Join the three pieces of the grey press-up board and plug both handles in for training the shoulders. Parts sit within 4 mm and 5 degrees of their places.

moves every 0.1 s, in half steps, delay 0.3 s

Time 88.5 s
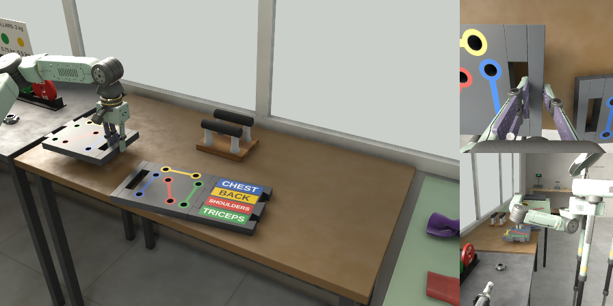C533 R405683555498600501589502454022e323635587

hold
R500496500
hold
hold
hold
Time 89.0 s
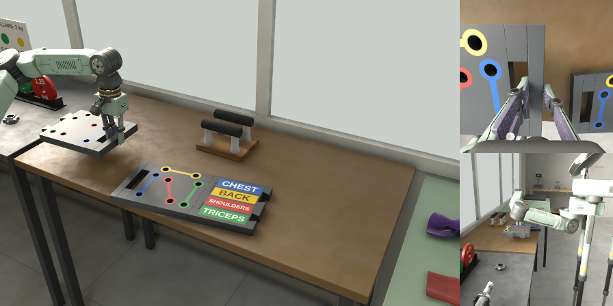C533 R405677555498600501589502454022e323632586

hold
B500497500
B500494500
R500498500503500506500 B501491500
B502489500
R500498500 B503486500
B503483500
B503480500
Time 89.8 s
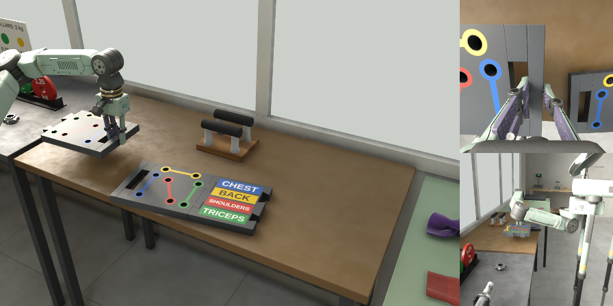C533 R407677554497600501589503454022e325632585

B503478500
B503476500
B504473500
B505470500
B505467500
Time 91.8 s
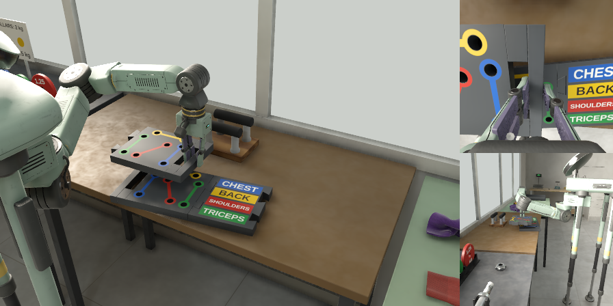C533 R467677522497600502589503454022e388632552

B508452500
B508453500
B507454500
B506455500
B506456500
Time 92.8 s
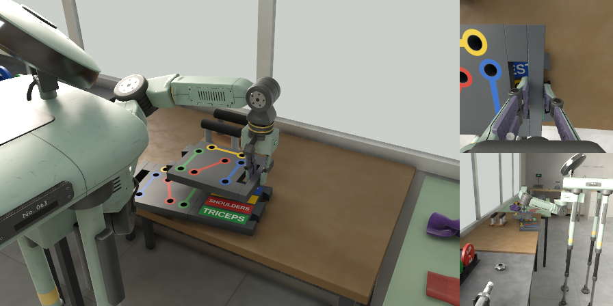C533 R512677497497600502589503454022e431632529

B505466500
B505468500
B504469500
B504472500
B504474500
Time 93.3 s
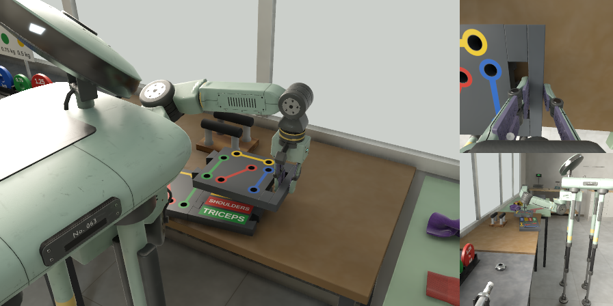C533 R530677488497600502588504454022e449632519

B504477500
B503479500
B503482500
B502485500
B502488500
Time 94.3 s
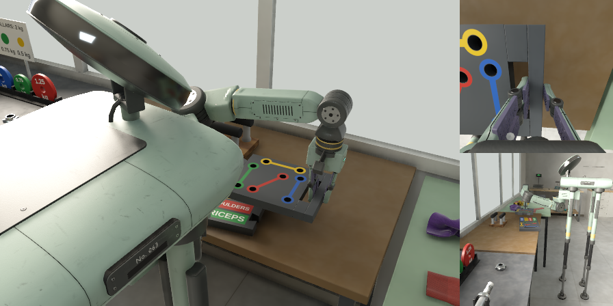C533 R549677477497600502589503454022e468632509

hold
R511500492501498504500
R522506483501496504500
R536512473498492502500
R546516465496490503500
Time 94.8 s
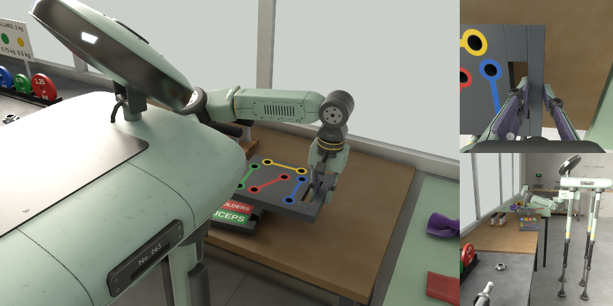C533 R550677477497600502589503454022e469632508

R551520462496488503500
R547522463496490503500
R533522475498494502500
R516520486
R505510495
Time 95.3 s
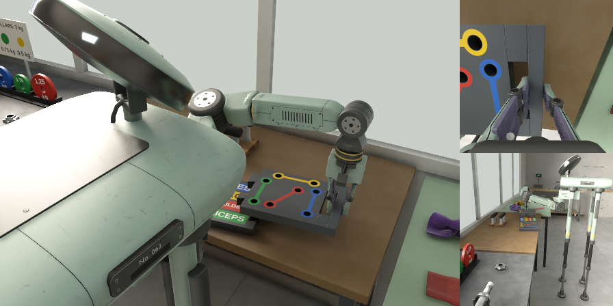C533 R561682469497600498592502461022e480632507

hold
hold
hold
R498498500501498504500
hold
R500502500
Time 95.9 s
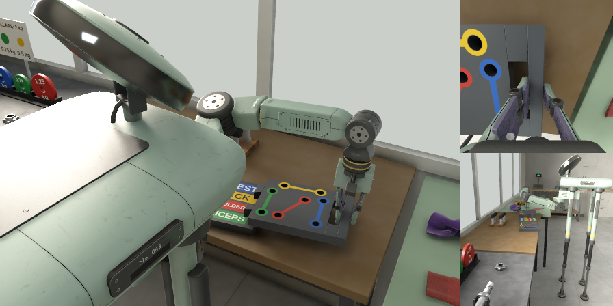C533 R564685466497600497593501463022e485634507

R500508500
R498508500
R498506502
R501502504
R501500506
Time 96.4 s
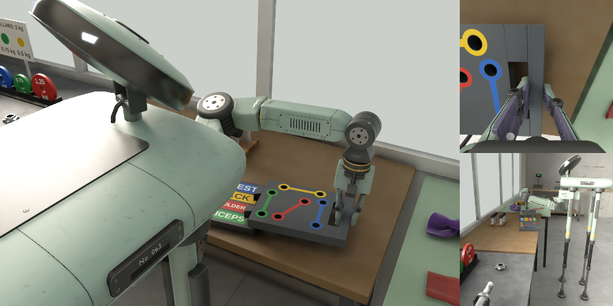C533 R564687466497600496593502464022e485635507

R501498508
R499500506
R501502504502500500500
R500502502504498499500
R498502498504500499500
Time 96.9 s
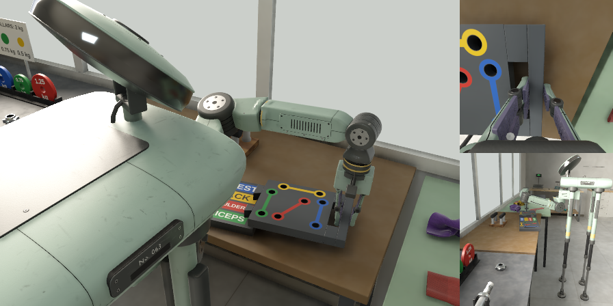C533 R564687467496600497593502464022e485635507

R495502493502502500500
R495502491502502500500
R495500491500502500500
R497502496
R500502500500498498500
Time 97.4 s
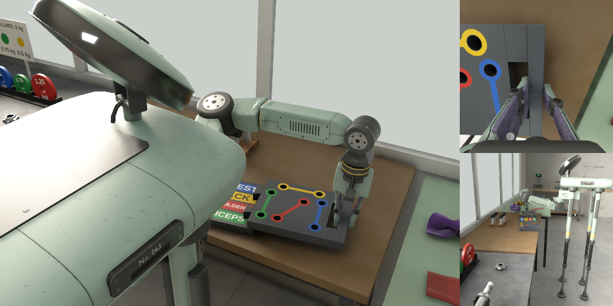C533 R564688467497600500593502463022e485634507

R500506502
R500508502
R502512500
R502514500
R502514500
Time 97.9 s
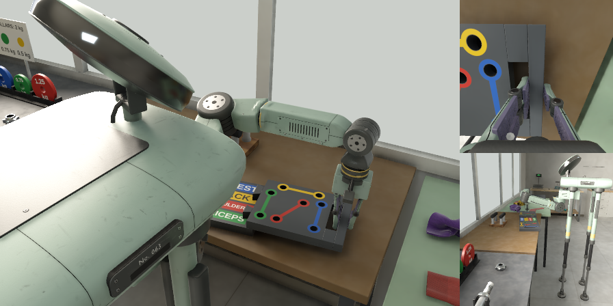C533 R563690466497600500593503463022e485635507

R502514500500498498500
R502514500
R502512500499498496500
hold
hold
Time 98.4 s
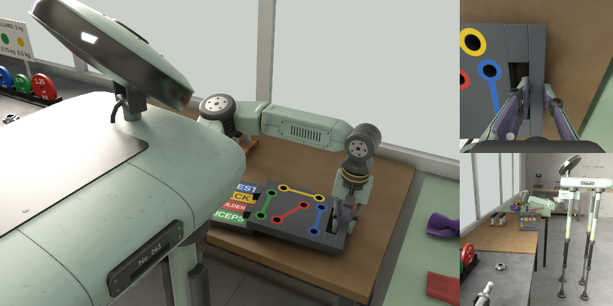C533 R563693466495600501593505463022e486636507

hold
R502484500
R502468500
R500462500500500498500
R498470498500500502500
R500476498499500504500
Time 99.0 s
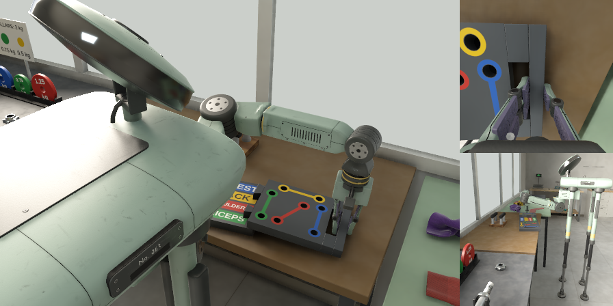C533 R564693466496600501593505463022e486636507

R502480498
R500486500499500504500
R500492500
hold
hold
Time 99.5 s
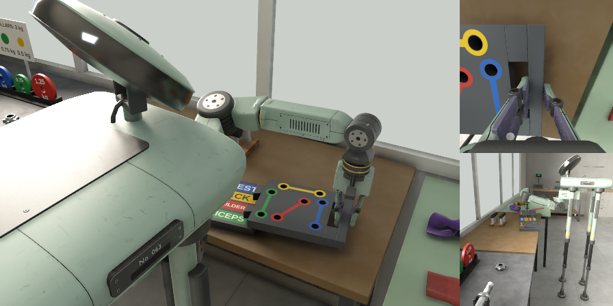C533 R564686466498600499593502463022e485634506

R498488500501500504500
R500480500496500503500
R500490500
R500508500
R500510500501500504500
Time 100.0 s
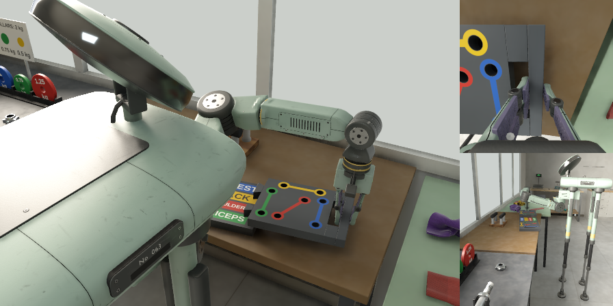C533 R564685466497600498593502463022e485633506

R498502500
hold
hold
R500502500
R500508500
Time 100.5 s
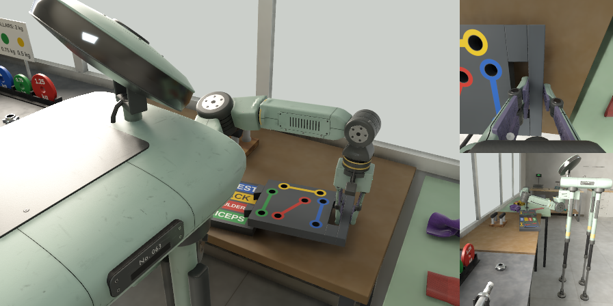C533 R564685466498600496593501463022e484634507

R500508500
R500504502501500504500
R501502504
R501502506
R501500506
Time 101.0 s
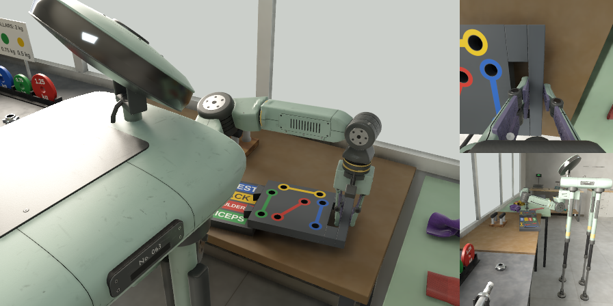C533 R564687466497600497593502464022e485635507

R501500506
R501500506502500500500
R501502504504498499500
R497502496504500499500
R495502493504502499500
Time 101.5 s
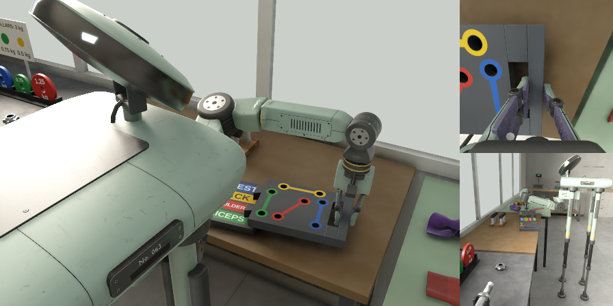C533 R564687467496600497593502464022e485635507

R495502491502502500500
R495502491500502500500
R497502494500500500500
R498502500500498498500
R501506504
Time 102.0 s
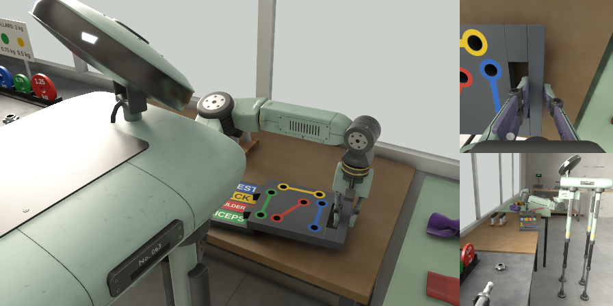C533 R564688466497600500593503463022e485634507

R500508502
R502510500
R502512500
R502516500
R500516498500498498500
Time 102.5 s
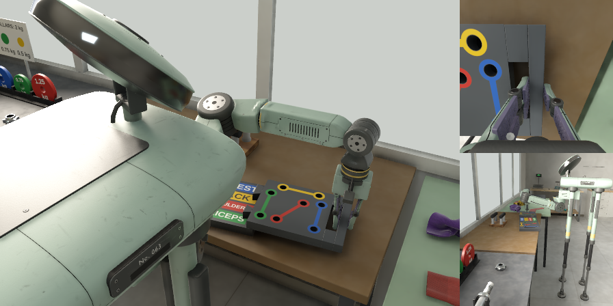C533 R563690466497600500593503463022e485635507

R502514498500498498500
R502510500
R502506500499498496500
hold
hold
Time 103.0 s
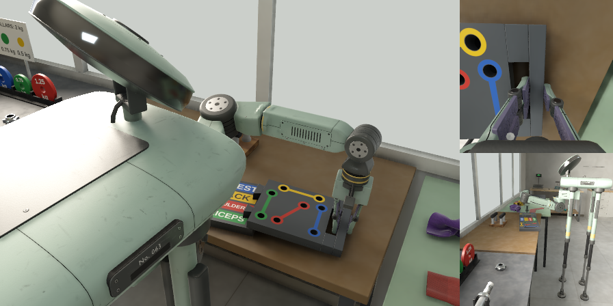C533 R563693466495600501593505463022e486636507

R502484500
R502468500
R500462500500500498500
R500470498500500502500
R500476500499500504500
R502478500
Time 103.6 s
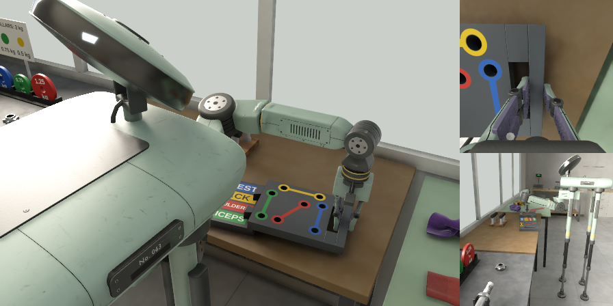C533 R564691466497600501593503463022e485635507

R500486500499500504500
hold
hold
hold
R498496500
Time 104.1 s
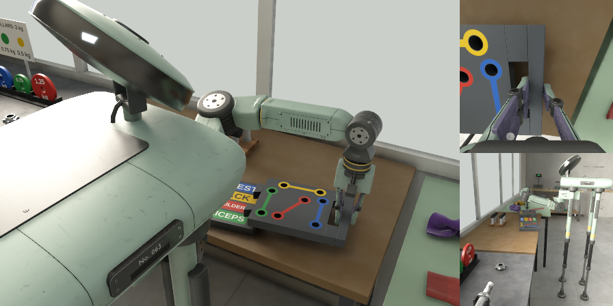C533 R564685466497600498593502463022e485634506

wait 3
R500488502501500504500
R500480502496500503500
R500490500
R498506500499498504500
R498510500
R500502500501500504500
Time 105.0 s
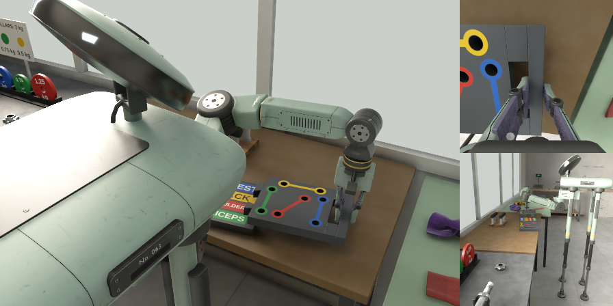C533 R564684466497600497593502463022e485633506

hold
hold
hold
R498502498
R498508498
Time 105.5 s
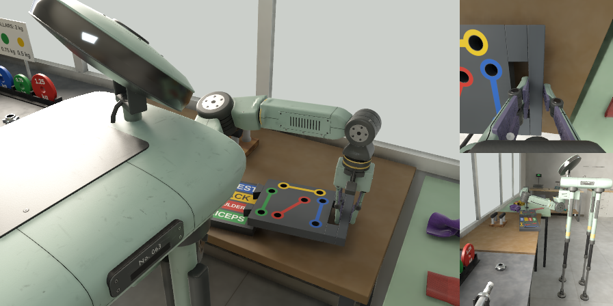C533 R564685466497600496593501464022e485634507

R500508500
R500504502
R501502504
R499500506
R499500508
R501500506500500500500
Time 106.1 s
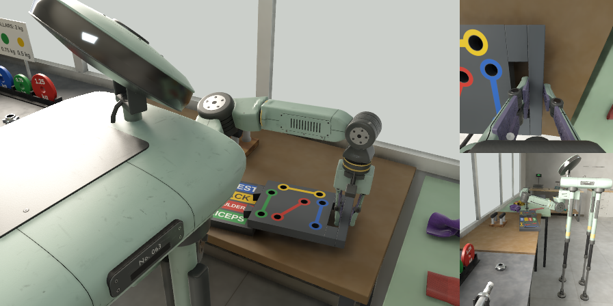C533 R564687466496600496593502464022e485635507

R501502504502500500500
R500502502504500499500
R498502498504500499500
R495502493504502499500
R495502491502504500500
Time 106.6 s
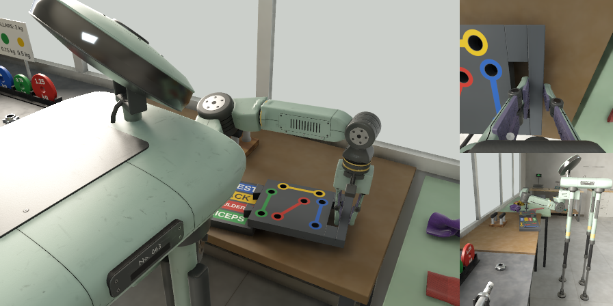C533 R564687468496600497593502464022e485635507

R495502491
R497502496
R500502500500498498500
R500504502
R500508502
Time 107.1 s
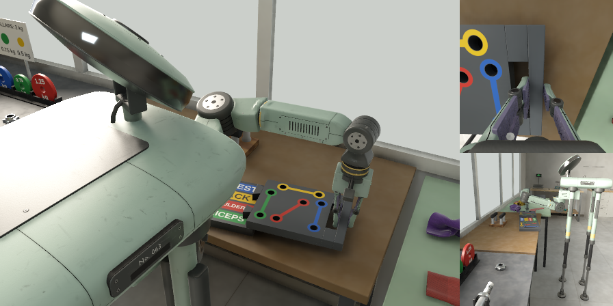C533 R563688467497600500593503463022e485634507

R502512500
R502514500
R502516500
R500516500500500498500
R502514500500500498500
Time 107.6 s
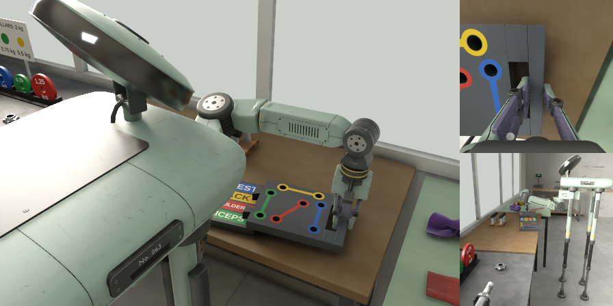C533 R563690466497600500593503463022e485635507

R502510500
hold
hold
R502484500
R502468500499500496500
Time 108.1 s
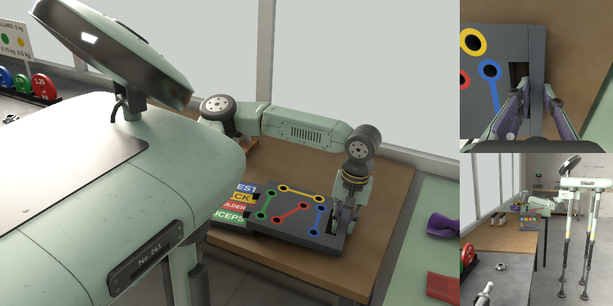C533 R563694466495600501593505463022e486636507

R500462500
R500468498500500502500
R500476498499500504500
R502480498
R500486500499500504500
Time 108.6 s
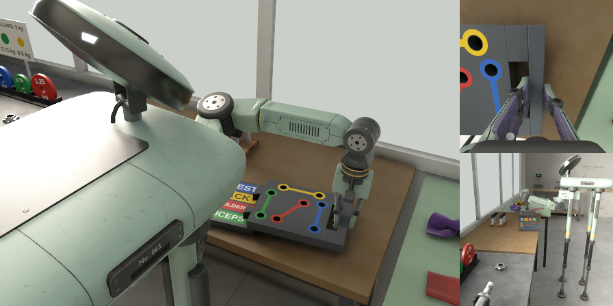C533 R564688466498600501593502463022e485635507

hold
hold
hold
hold
hold
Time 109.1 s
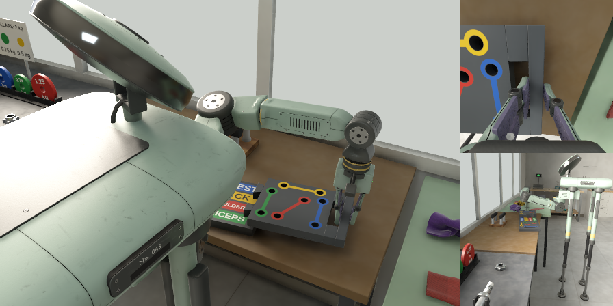C533 R564685466497600498593502463022e485634506

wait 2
R500488500499500504500
R500482500497498505500
R500490500
R500506500500500502500
R500510500
hold
R500496500501500504500
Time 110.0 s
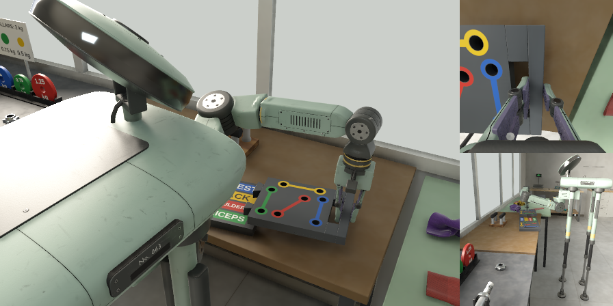C533 R564684466497600496593502464022e485634506

hold
R500498500
R498502500
R498506500
R498506500
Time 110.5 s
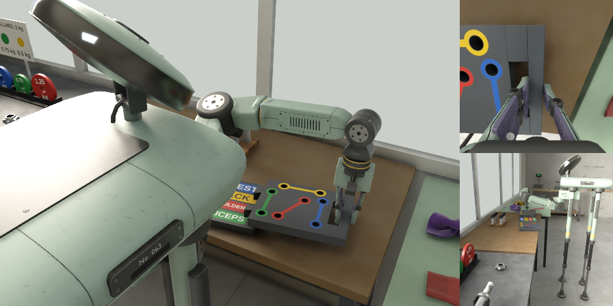C533 R564685466497600496593501463022e485634507

R500504502
R501502504
R501500506498500502500
R499500506
R499500506
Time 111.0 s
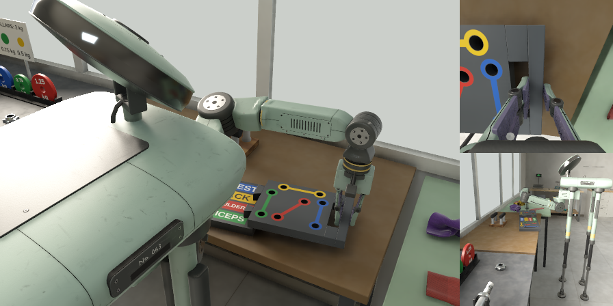C533 R564686466496600497593502464022e485635507

R501502506502500500500
R501502504504498499500
R497502496504500499500
R495502491504502499500
R494502489502502500500
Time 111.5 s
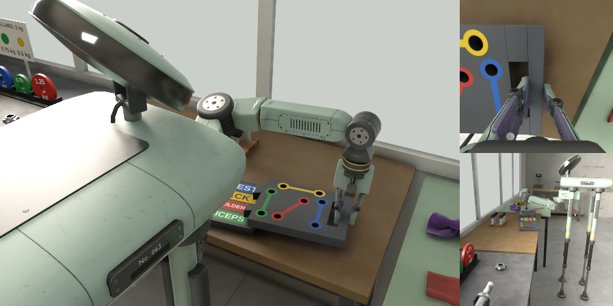C533 R564687468497600498593502464022e485635507

R495502491500502500500
R497502496500500500500
R500502502
R500506502
R502508502500498498500
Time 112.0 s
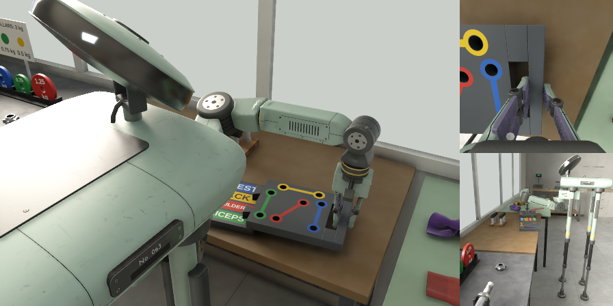C533 R563688466497600500592503462022e485635507

R502510500
R500512500
R500516498
R500516498
R502514500500498500500
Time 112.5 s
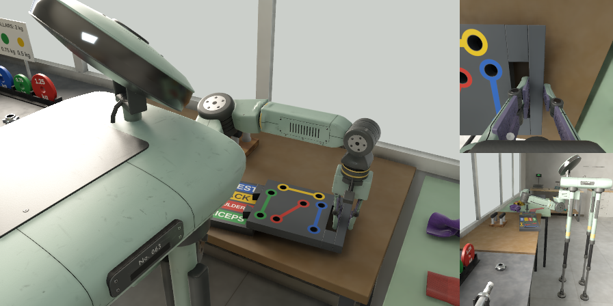C533 R563690466497600500593503463022e485635507

R502510500
hold
hold
hold
R502484500
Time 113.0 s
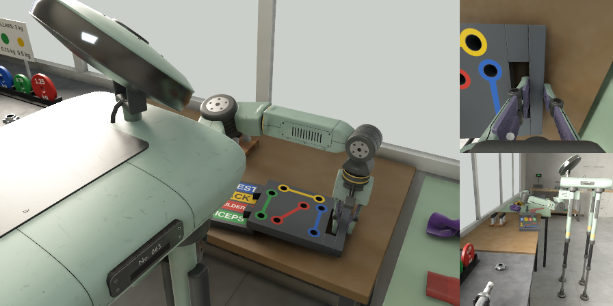C533 R563693466494600501593506463022e486636507

R502466500
R500462498500500498500
R498468498
R500476498499500504500
R500480500
R500486500499500504500
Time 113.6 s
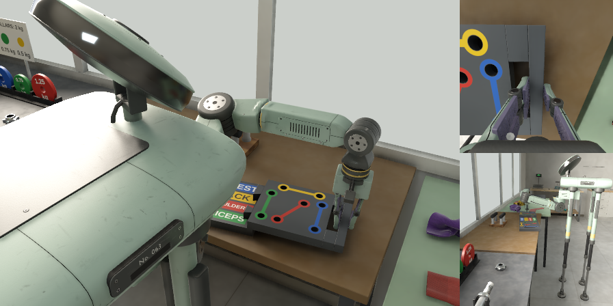C533 R564689466497600500593503463022e485635507

hold
hold
hold
R510488499501500504500
R520482495499498504500
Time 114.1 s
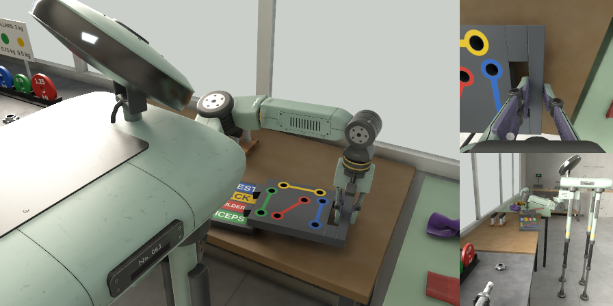C533 R564685466497600498593502463022e485634506

R520490495
R514506496498498502500
R506508499
hold
hold
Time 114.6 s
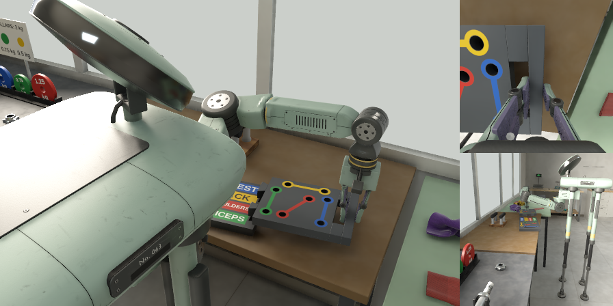C533 R567683465497600497593502464022e488633505

hold
R498500500
R498502500501502504500
R498504500
R500506500
R500506500
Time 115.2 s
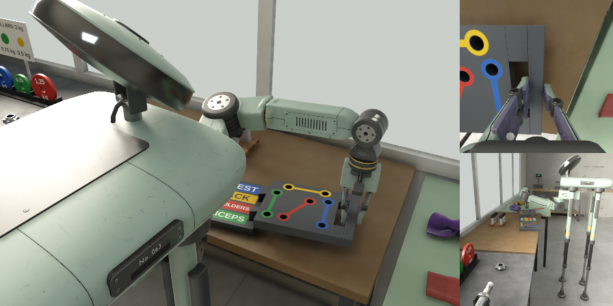C533 R568685465497600496593501464022e488634506

R500504502
R501500504
R499500506
R499498506
R499498506
